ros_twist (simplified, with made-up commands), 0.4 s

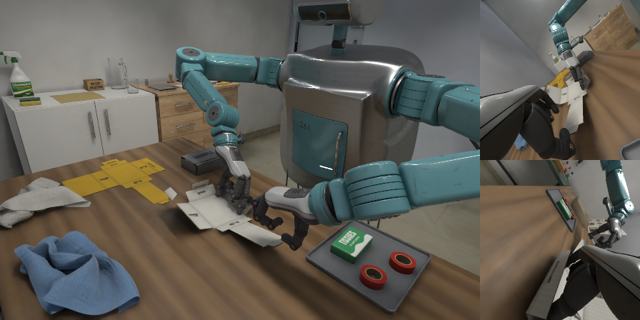R 478 -3 15, 30 -1 -96, 5 100 1, 56, tips 13 -3 124, 14 94 125, 6 44 73. L 529 202 67, 7 -28 -96, -24 93 -29, 21, tips 17 -22 106, 17 -72 108, 6 -44 74. Base. Camera 851 504 408, -57 -72 -40, -79 61 3

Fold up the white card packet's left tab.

right_twist: {linear: {x: 0.000, y: 0.000, z: 0.000}, angular: {x: 0.00, y: 0.00, z: 0.00}}
right_gripper: {position: 0.055}
right_thumb: {thumb_x: 0.000, thumb_y: 0.000, thumb_z: 0.000}
right_index: {index_x: 0.000, index_y: 0.000, index_z: 0.000}
right_middle: {middle_x: 0.000, middle_y: 0.000, middle_z: 0.000}
left_twist: {linear: {x: 0.001, y: 0.010, z: -0.113}, angular: {x: -0.01, y: 0.00, z: -0.01}}
left_gripper: {position: 0.022}
left_thumb: {thumb_x: 0.000, thumb_y: 0.000, thumb_z: 0.000}
left_index: {index_x: 0.000, index_y: 0.000, index_z: 0.000}
left_middle: {middle_x: 0.000, middle_y: 0.000, middle_z: 0.000}
cmd_vel: {linear: {x: 0.000, y: 0.000}, angular: {z: 0.000}}
